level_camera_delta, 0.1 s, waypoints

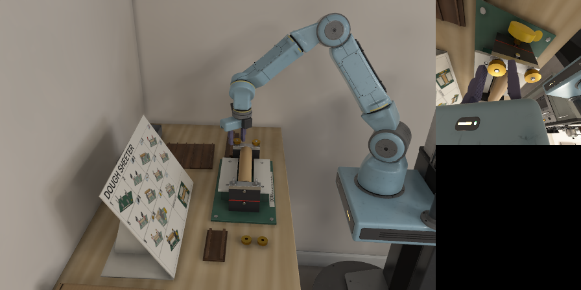R 79 655 1181, 1 100 1, 88 -1 47, 38. Base. Camera 783, 0 50 87, 100 1 0

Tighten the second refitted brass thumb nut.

R496500501500475500482 B500501500
